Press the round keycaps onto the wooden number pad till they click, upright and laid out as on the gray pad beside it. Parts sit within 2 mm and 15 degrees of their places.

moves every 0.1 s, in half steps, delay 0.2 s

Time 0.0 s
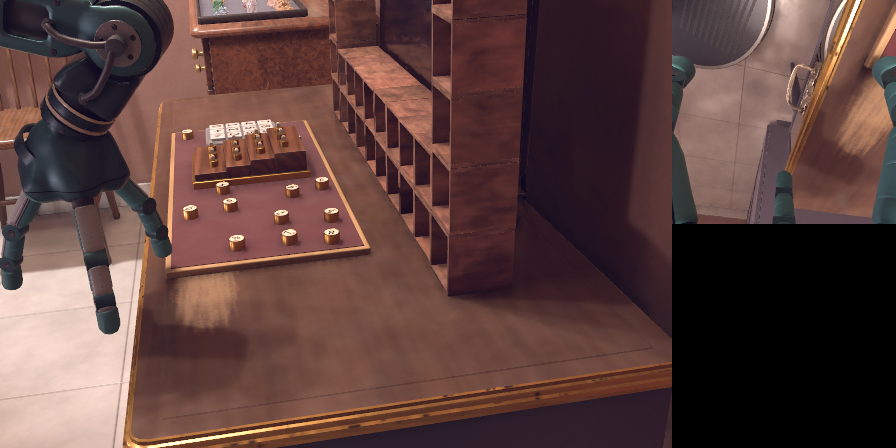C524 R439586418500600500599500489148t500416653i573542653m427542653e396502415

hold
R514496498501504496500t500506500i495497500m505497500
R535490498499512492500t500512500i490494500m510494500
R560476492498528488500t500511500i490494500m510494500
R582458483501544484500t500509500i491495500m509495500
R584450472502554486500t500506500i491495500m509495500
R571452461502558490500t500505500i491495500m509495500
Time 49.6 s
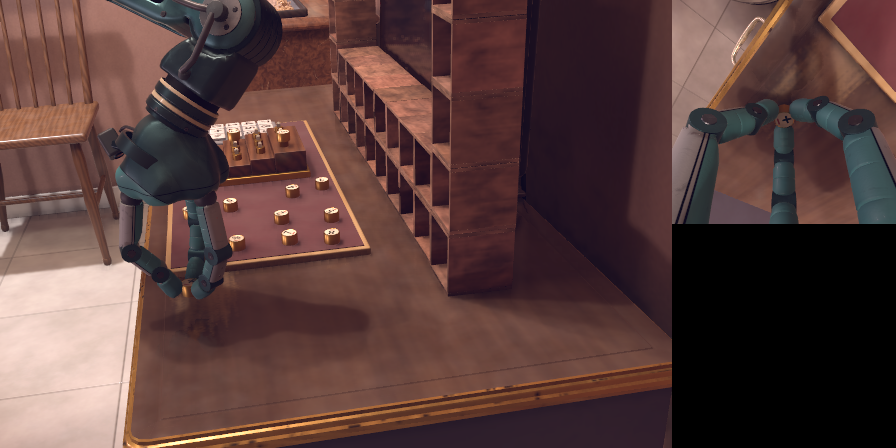C524 R461585419502600499594499533013t500486652i513507652m487508652e421502453

R488476607495530471500
R487476613499532467500
R487478615507532469500
R489480614515532472500
R491484614522530479500
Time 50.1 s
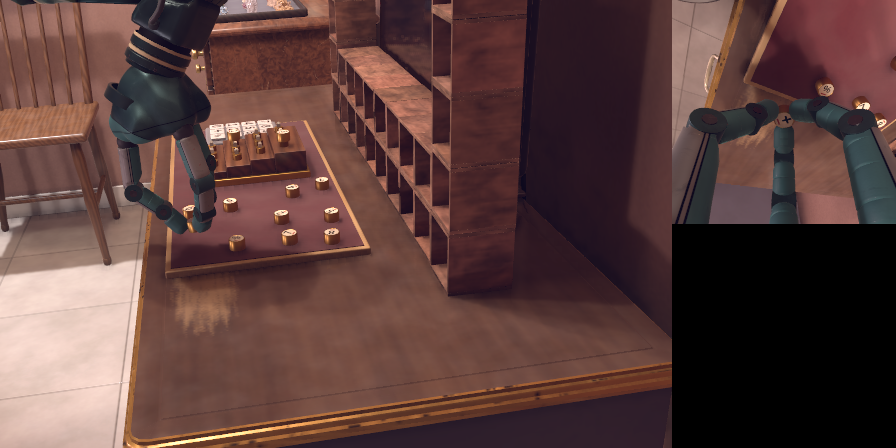C524 R460579441522597491597479512012t500486652i512507652m487508652e401510466

R491486616526530488500
R491490616529530497500
R493492614530530505500
R495496615526530515500
R495498615520530524500
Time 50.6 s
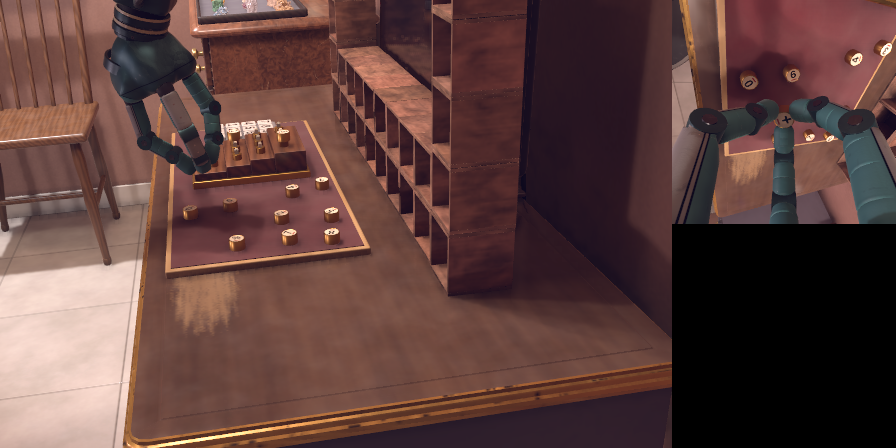C524 R456574475534594501591467477012t500486652i512507652m487508652e387512471

R496502611513530531500
R497504601507528534500
R499506577499522532500
R502508551491514531500
R502506527492508523500
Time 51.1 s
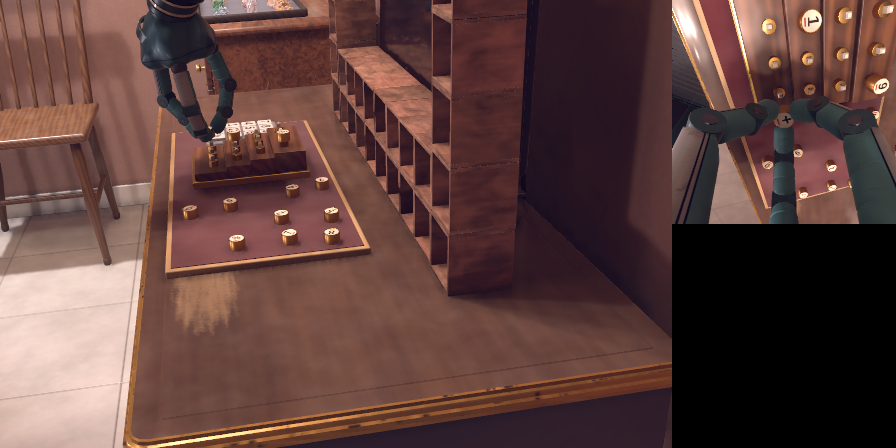C524 R454574501515599506587489452012t500486652i512507652m487508652e397511473

hold
R500500502
hold
Rt500513493i484490490m516490490
R500510500500504500500t500521488i475485482m525485482
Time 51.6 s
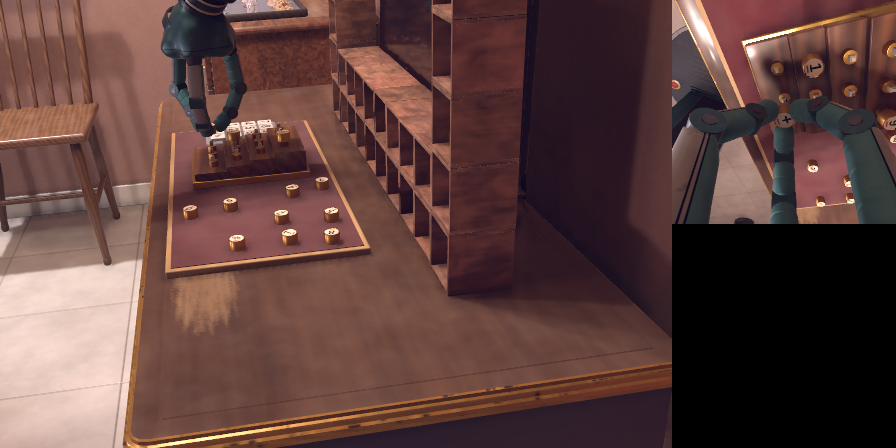C524 R454575508500600500584500446012t500486652i512507652m487508652e407509478

R502526500500508500500t500526483i469481474m531481474
R502528500t500526483m531481474
R500522500m531481474
R500516500m531481475
R500516500m531481475
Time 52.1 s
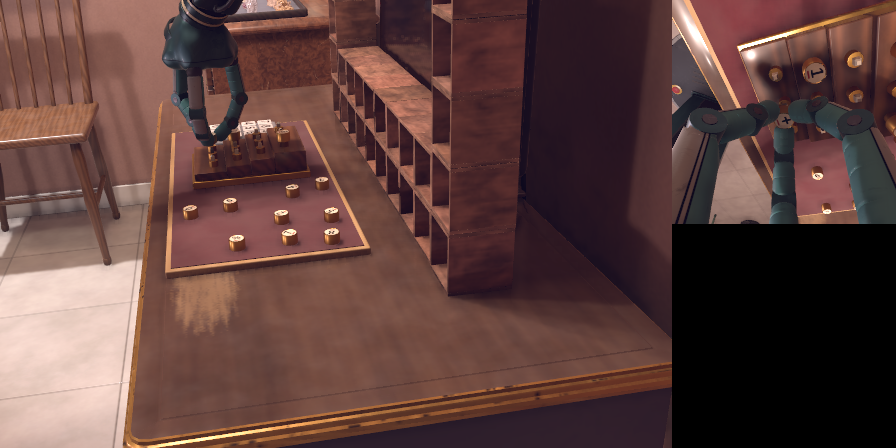C524 R454580508500600500582500443011t500487651i511507651m487507651e407509478

R500516500
R500518500
R498522500m532481475
R498526500
R498526500
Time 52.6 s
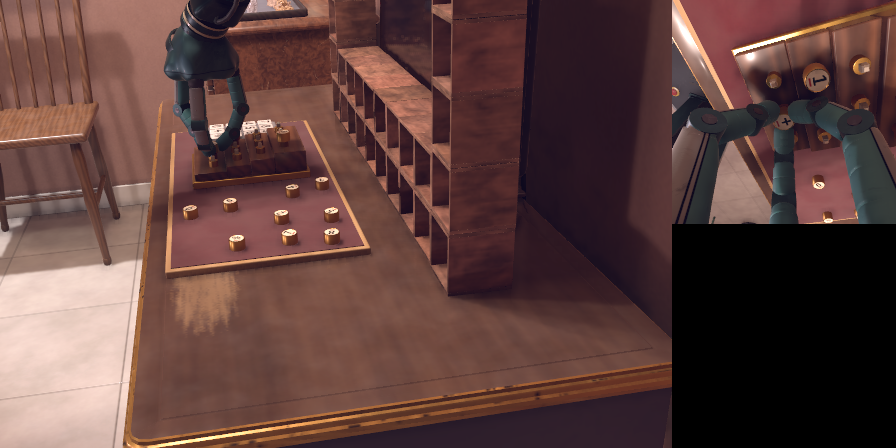C524 R454583508500600501582500443010t500487651i511506651m487508651e408508478

hold
R496512499
R496500497
R496494499
R496490499
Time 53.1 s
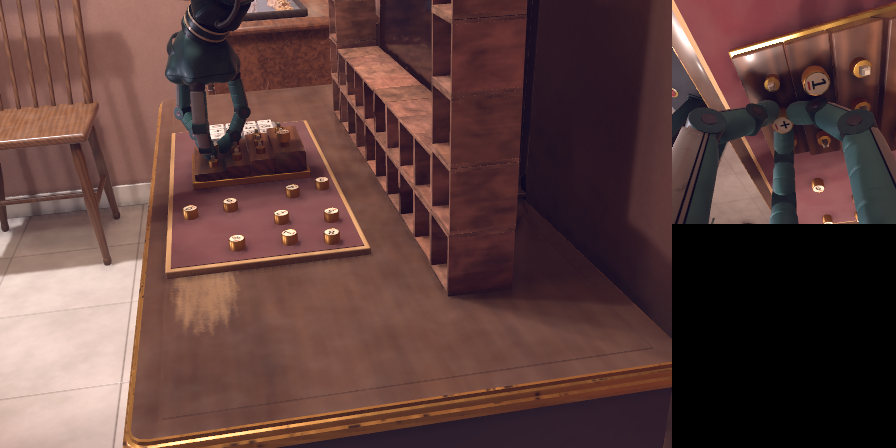C524 R454583508501600500582500443010t500487651i510506650m487508652e408508478

hold
hold
Rm533481473
R498490500
Rt500523486i472484479m530483477
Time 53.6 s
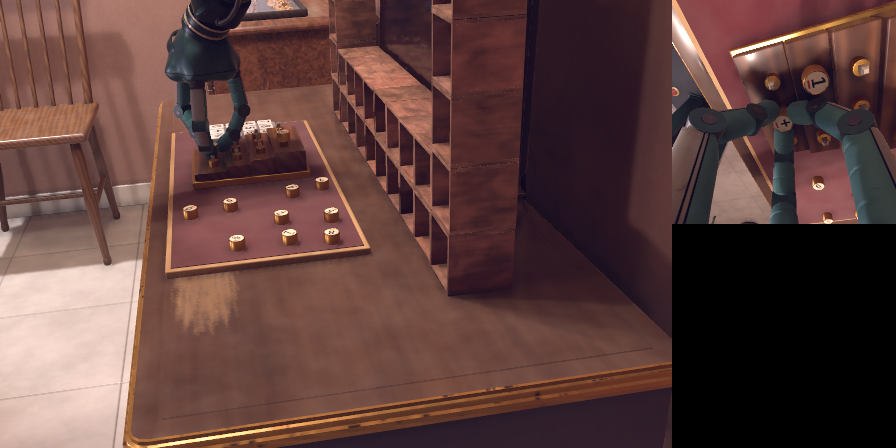C524 R454583508500600500582500443011t500487651i510506650m486508652e408509478

R498492500t500511495i486492492m515491492
Rt500499500i499500500m500500501
Ri501500500m499500500
Rt500499499i501501499m499500499
Rt500499500i501501499m499501499
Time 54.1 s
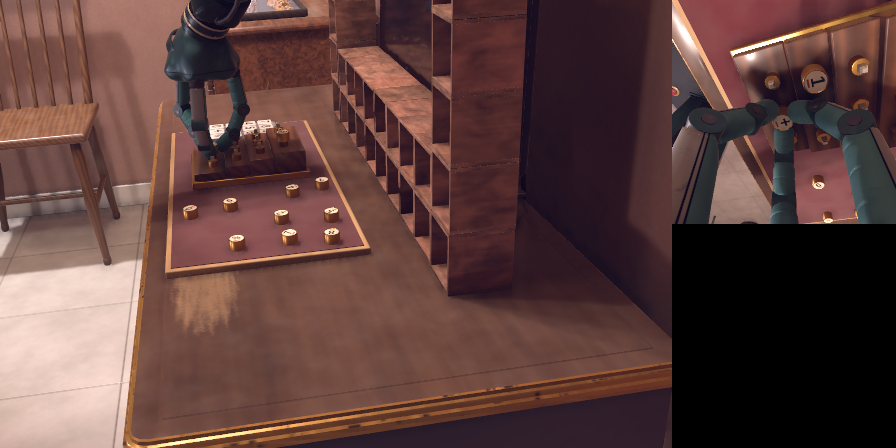C524 R454582508500600500582500443014t500485652i512507652m485509653e408508478

Rt500498500
Ri500500499
Rt500500499
R500486500t500496500i504502500m497502500
R500464500i505503502
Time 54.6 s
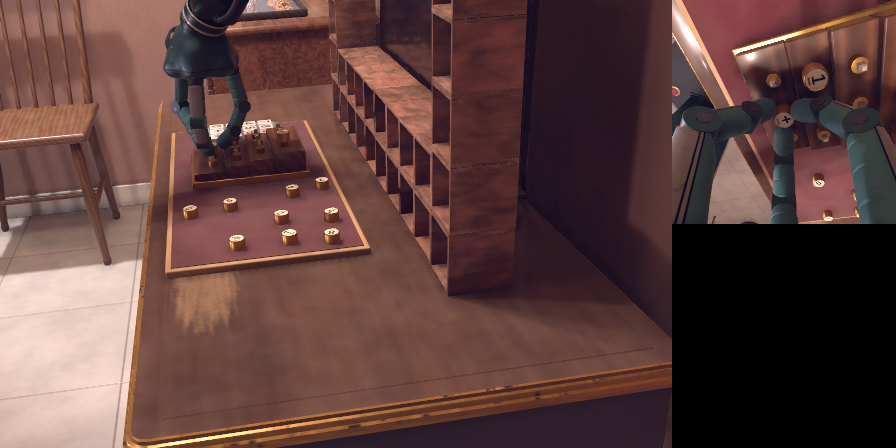C524 R454582508500600500582500443018t500483652i514508651m483510653e407508478

R499462494507492485500t500496501
R496472485516478464500t500498501i503502501
R491484470512452455500
R493488458497424455500t500499500
R494492452484410461500
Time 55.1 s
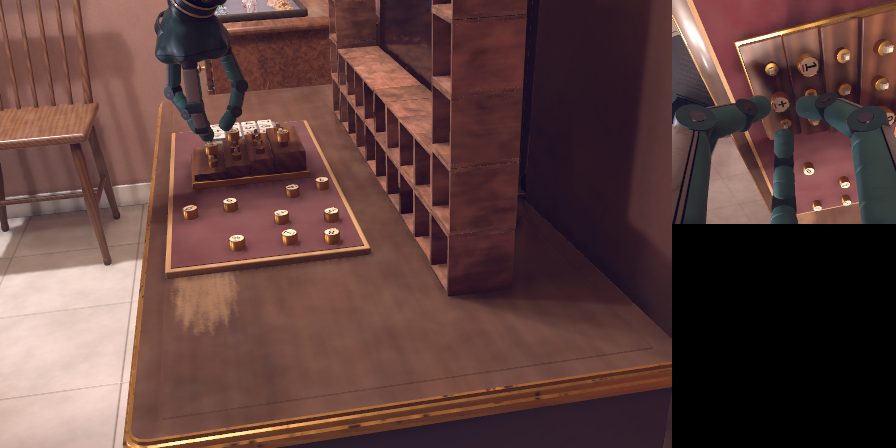C524 R454575506516598508588490453027t500478652i519511652m481511653e395511473

R496494453473408465500
R498500453466410476500
R498504451460410487500
R498506451457408501500
R500510451456408511500
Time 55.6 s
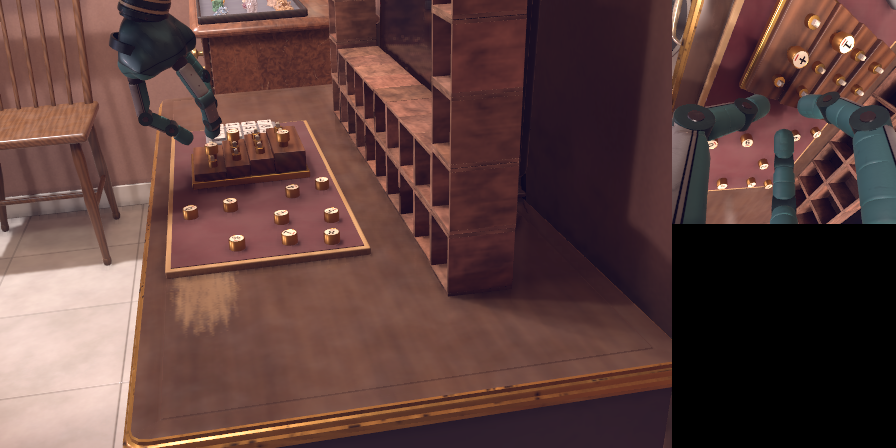C524 R453573493536592513586462534028t500477652i519511652m480511653e385512471

R502512452461408518500
R502516454465406525500
R502518452473404528500
R502518452481402529500
R500518453488408522500
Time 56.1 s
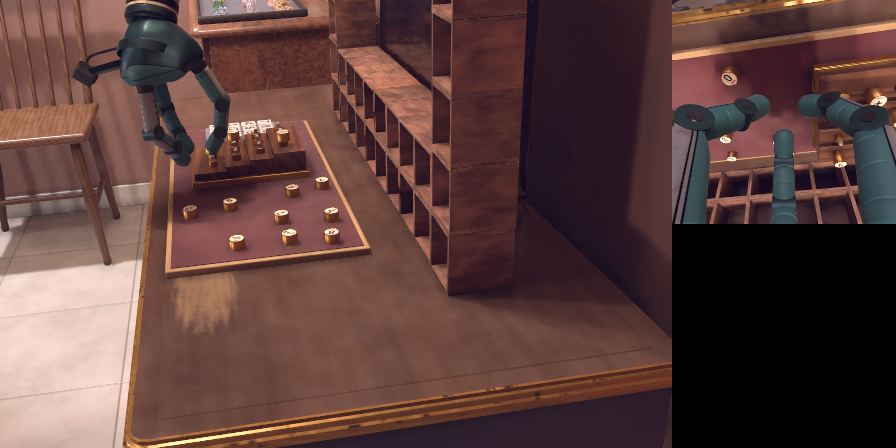C524 R453576480515599504528492596028t500477652i519511652m480511653e388512471

R497520459494416511500
R497520469497436504500
R497520479500458500500
R499514492500478498500
R500506498
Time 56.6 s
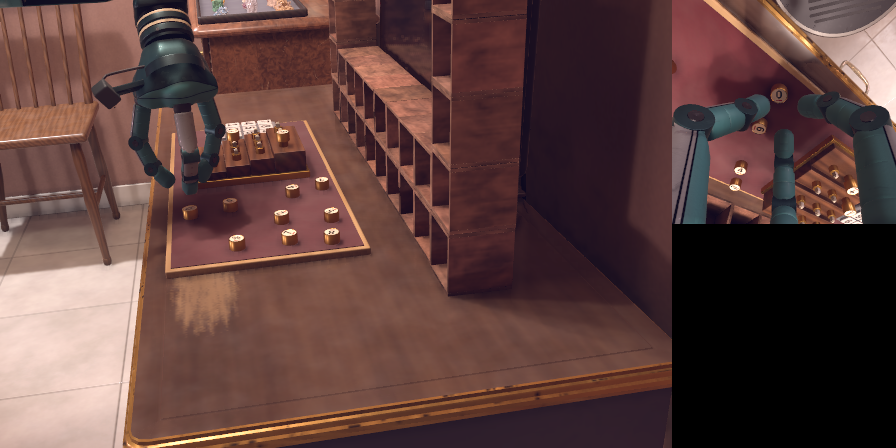C524 R452581469499600500458500591028t500477652i519511652m480511653e381512470

hold
hold
R500514502500494500500
R500528502500490500500
R502528502500492500500
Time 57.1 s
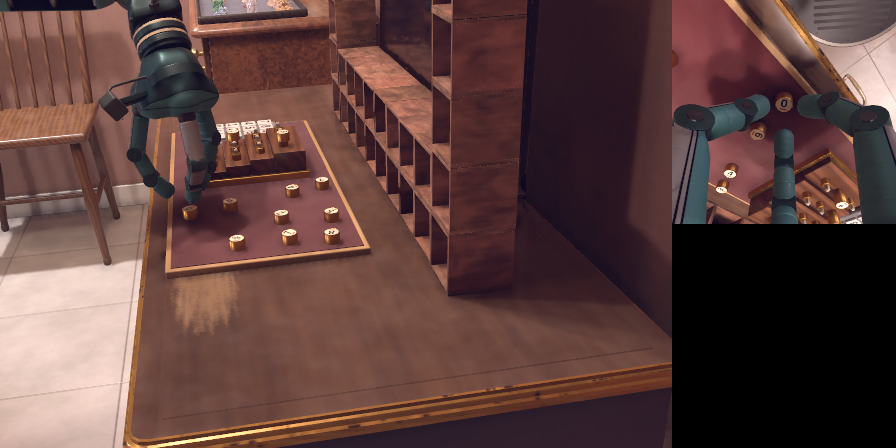C524 R452583468500600500452500588028t500477652i519511652m480511653e380512470

R502522500
R500514500
R500508500t500502500i498499500m503498500
R500504500t500504500i496498500m505497500
Rt500504500
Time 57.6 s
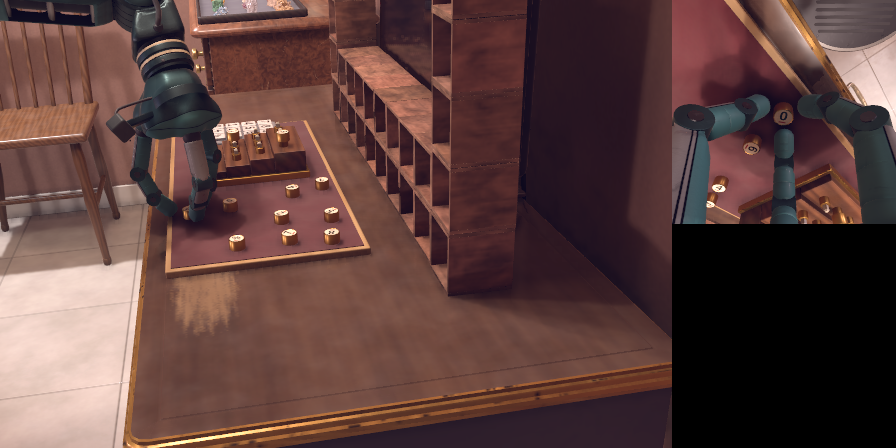C524 R452589468500600500448500585028t500477652i519511652m480511653e381512470

Rt500504500i496498500m505497500
Rt500504500i496498500m505497500
Rt500504500i496498500m505497499
Rt500500501i498499500m501499499
Rt500504498i494497497m507496496
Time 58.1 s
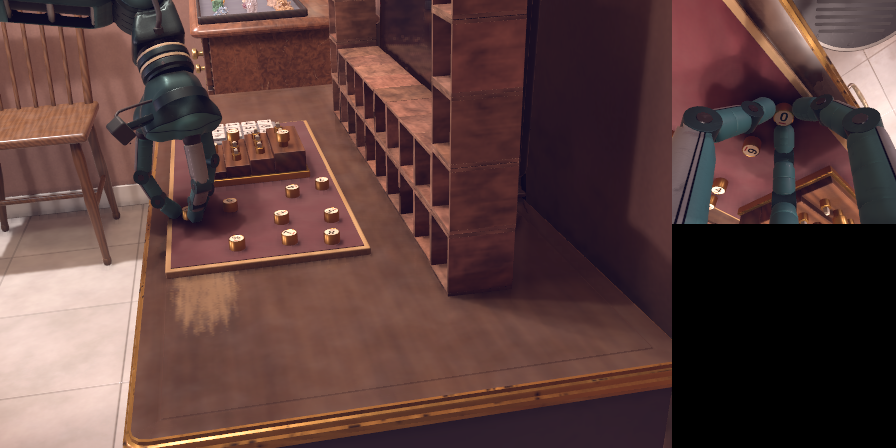C524 R452589468500600500448500585016t500483652i514508653m487508653e381512470

Rt500509495i488493493m513493493
Rt500513493i484491490m517490490
R500498500m516491491
R500488500
R500478502500502500500
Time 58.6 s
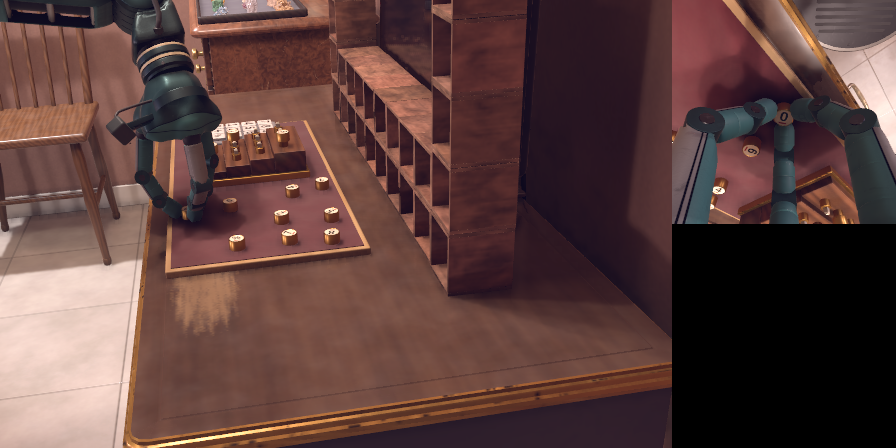C524 R452589468500600500448500585012t500485652i513508652m489506652e381512470

R499474506500514500500
R500476514500534500500
R501480529503566496500
R501480541503594492500
R500480547509606485500
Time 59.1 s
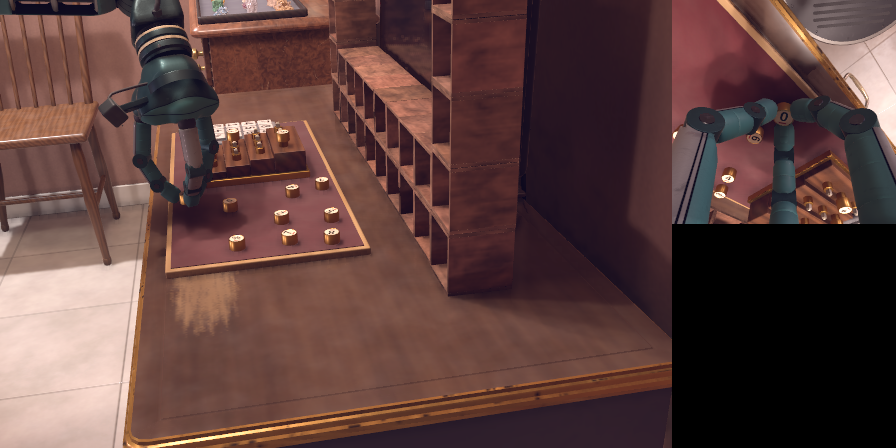C524 R452584470501600500458500591012t500485652i513507652m489506652e382512470

R498478546516608476500
R496480546525608474500
R494480546530608477500
R497482544538608482500
R499484544542606489500
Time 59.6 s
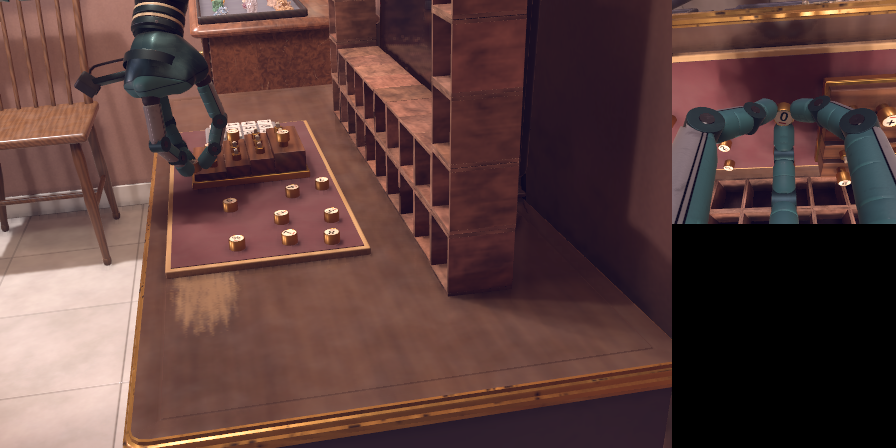C524 R453578482520598504547487587012t500485652i513507652m489506652e388512472

R501488545545602499500
R500492547542602513500
R502496547534604526500
R504498547526606537500
R506500550518608539500
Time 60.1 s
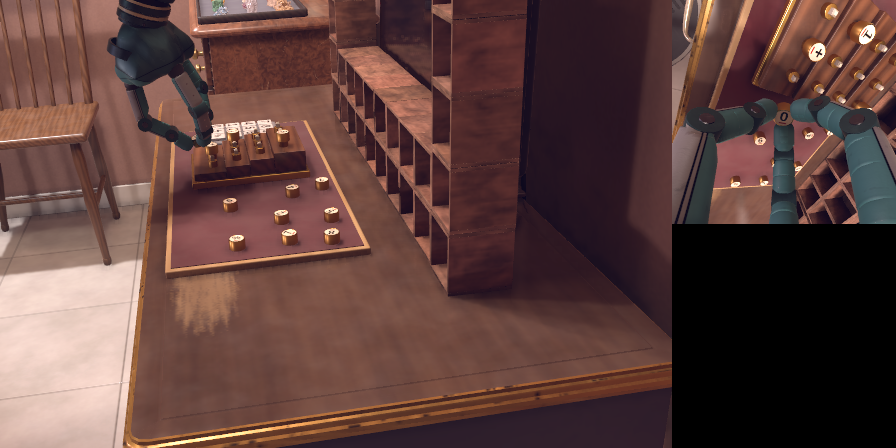C524 R452575495531595510595470493012t500485652i513507652m489506652e388512471

R506500550510608538500
R502502549503608533500
R502502547500610526500i486490491m514491491
R501502545499602516500i486490491
R500502538501588506500i486490491
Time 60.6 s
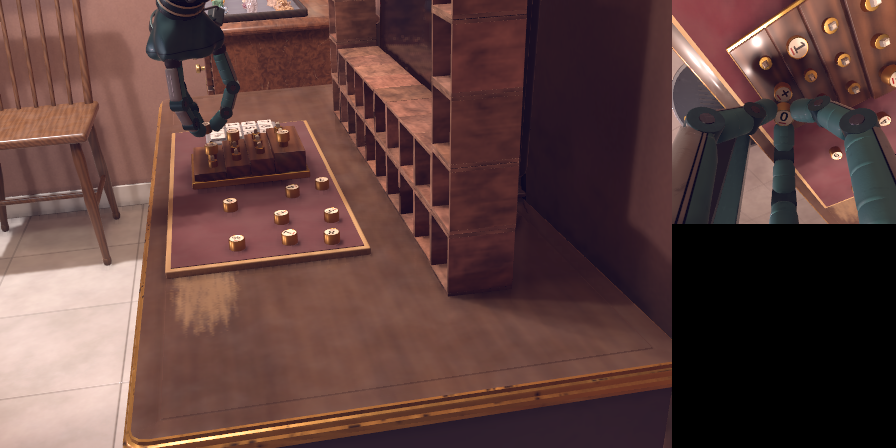C524 R452575508504600501549498413012t500485652i513507652m489506652e395511474

R499502528502564498500i486490492
R501502516503540496500i486490492
R501500508502520498500i486490491
Ri486490491
Ri486490491
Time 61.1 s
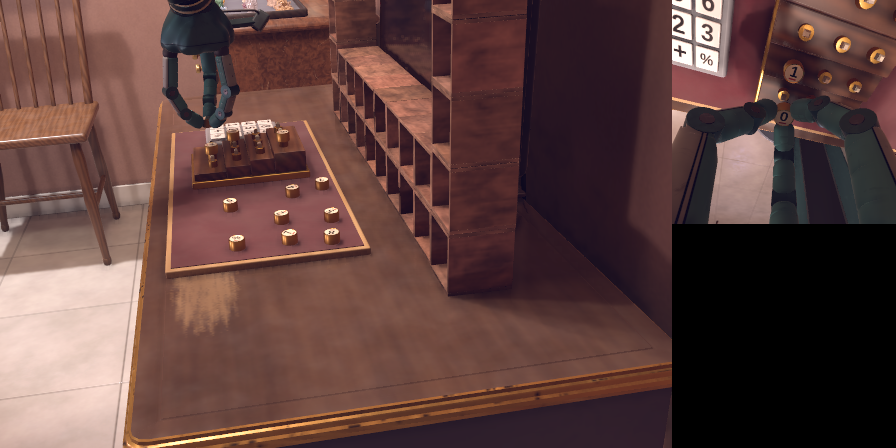C524 R452575515500600500490500401012t500485652i513508652m489506652e390512473

Ri486490491m514491492
R500502498t500515492i482488488m517489489
R500516498t500523486i473482479m527484479
R500528498t500526483i470481474m531482474
R500528498i469480474
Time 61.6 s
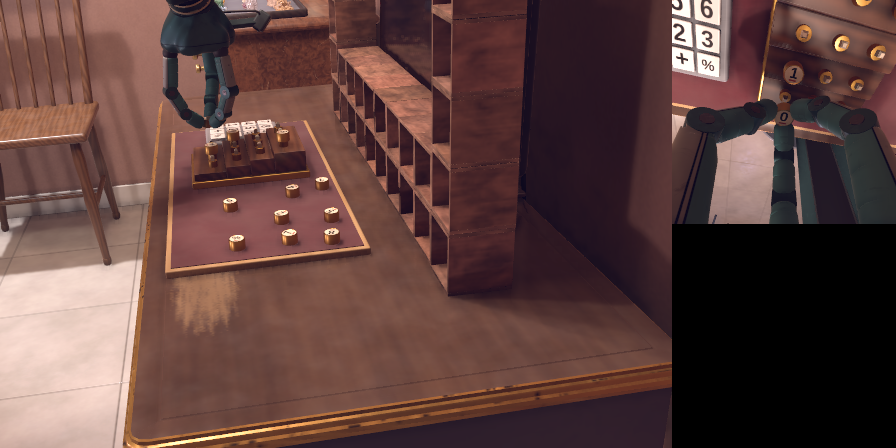C524 R452577515500600501489501401011t500485652i513507651m489506652e390512472

R500520500i470480474m530482475
R500516500i470480475
R500516500i470480475m530482475
R500518500498502500500i470480475m530482475
R500518500i470480474m530482475
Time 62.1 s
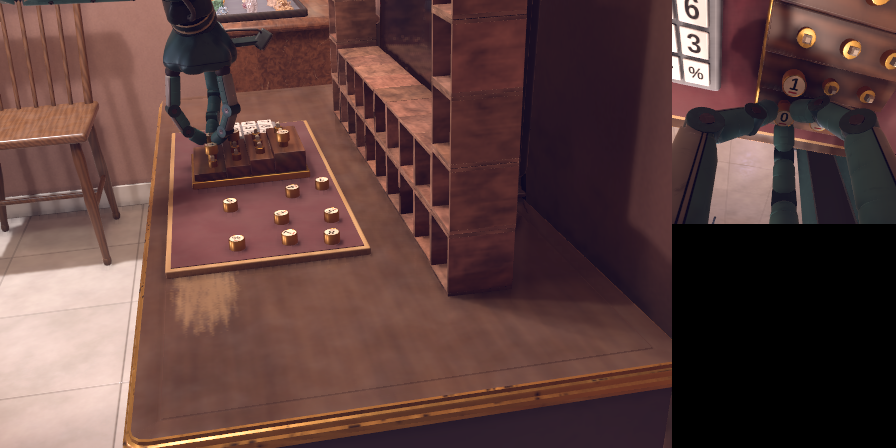C524 R452582515500600500489500401011t500486651i513507651m490506651e390512473

R500522500500500500500i470480474
R500526500i470480475
R500524500t500525485m531482474
R500522500
R500512500
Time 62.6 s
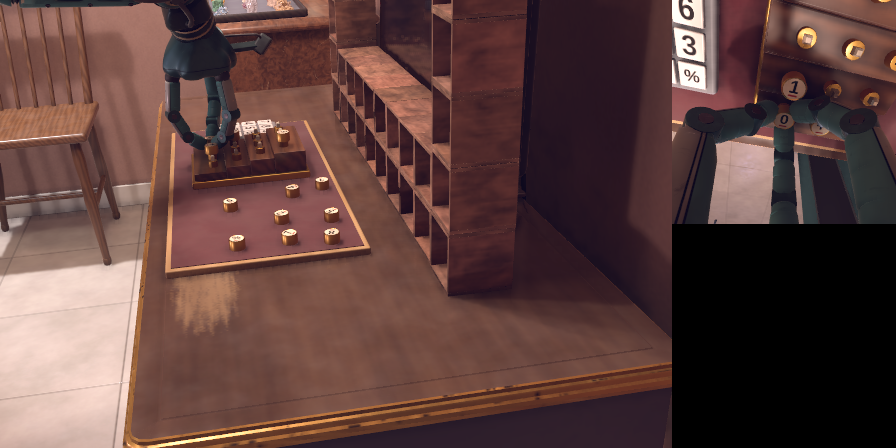C524 R452583515501600501488501401010t500486651i512507650m489506651e391511473

R500500500
R500496500
R500494500
hold
R502494500
hold
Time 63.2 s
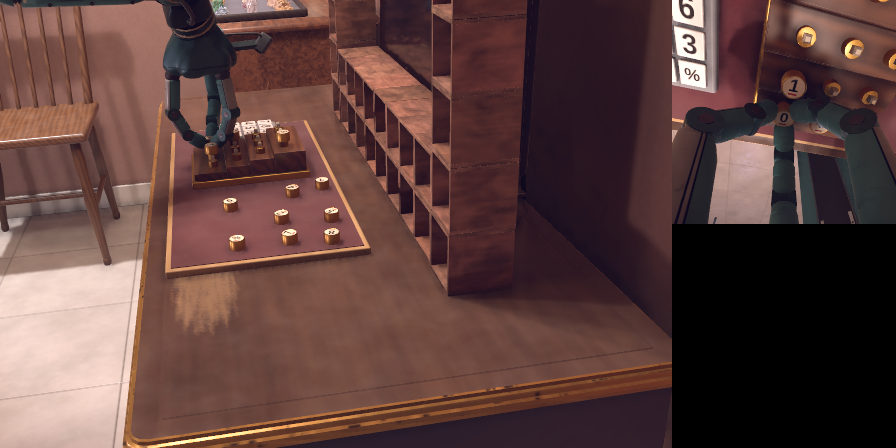C524 R452583515500600500488500401011t500485651i512507651m490506651e390512473

hold
Rt500514493i483490490m517490489
Rt500499500i499500500m501500500
Ri501500500m499500500
Rt500499499i501501499
Rt500499499i501501499m500500498
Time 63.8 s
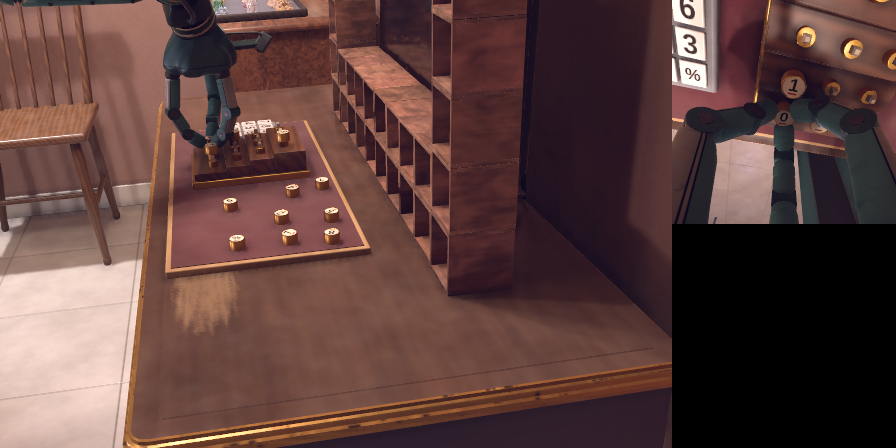C524 R452582515500600500488500401014t500484652i514508652m488507653e390512473

Rt500498500i502501500m499500499
Rt500495501i504502501m494503500
Ri504502501m493504500
Rm495503500
hold
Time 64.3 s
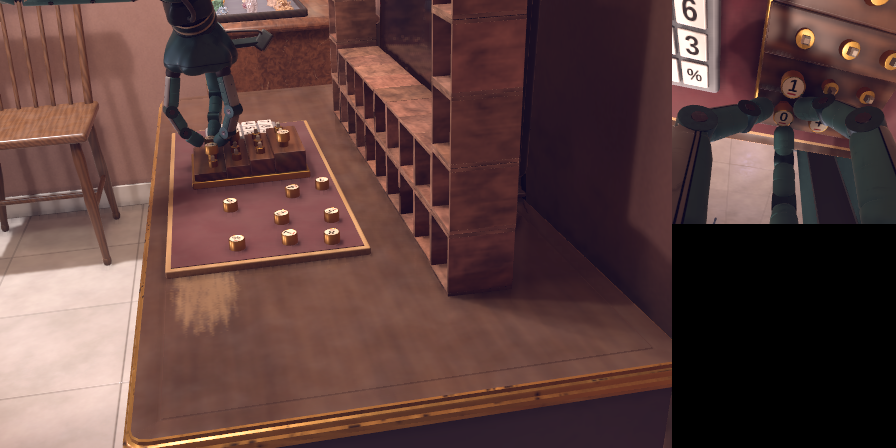C524 R453582515500600500488500401024t500479652i517510652m482510652e390512473

R498490500i501501500
R498470500
R502462490500498500500
R506472475500492500500
R513488445500482500500
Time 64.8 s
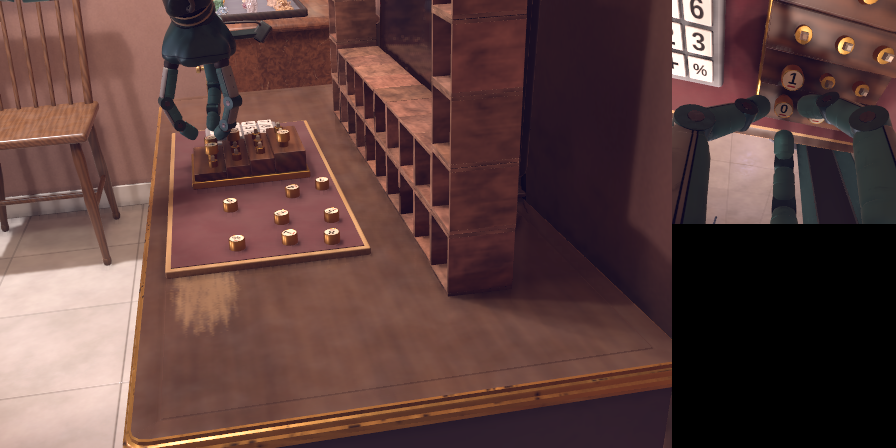C524 R452578515500600500488500401028t500478652i519511652m480512652e390512472

R521498410498470500500
R527502387500462500500
R528504379500460502500
R529506377498460502500
R529510377498458500500
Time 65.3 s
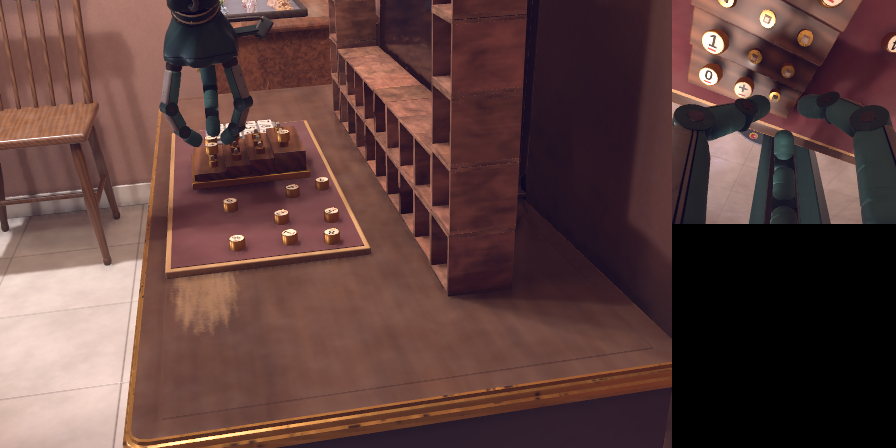C524 R458576491500600501516501401028t500478652i519511652m480512652e395511471

R528510379496458497500
R528510379495460493500
R526512383494462489500
R524514393492464488500
R520518416494470497500
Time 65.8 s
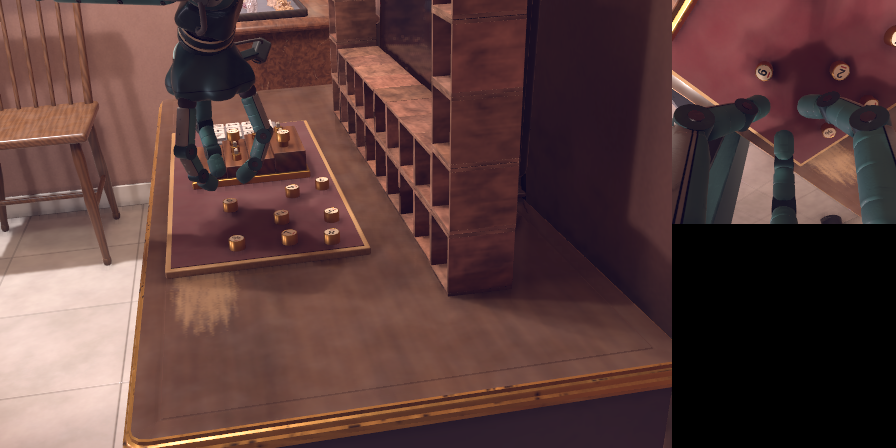C524 R466578459506600500550497414028t500478652i519511652m480512652e410508463

R516524444500480512500
R509520469501490516500
R504508487500496510500
hold
hold
